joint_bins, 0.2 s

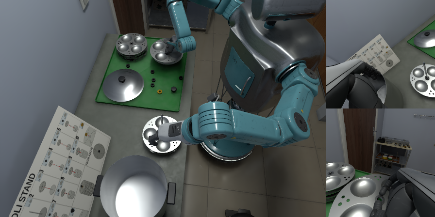R joints 125 33 -130 130 -91 105 44, 395 -304 115, 45 -30 -84, -56 -83 0, 7, tips 18 31 106, 18 62 109, 7 45 64. L joints 120 37 -74 50 96 -94 -7, 604 301 367, -14 -3 -99, -88 45 11, 96, tips 15 12 123, 21 -106 124, 4 -106 125. Torso joints 281. Base. Camera 717 536 989, -17 -49 -86, -93 36 -2

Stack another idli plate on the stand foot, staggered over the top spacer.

134 107 141 122 132 128 112 0 128 128 128 128 128 128 128 128 128 128 128 128 127 128 128 128 255 128 128 128 128 128 128 128 128 128 128 128 128 128
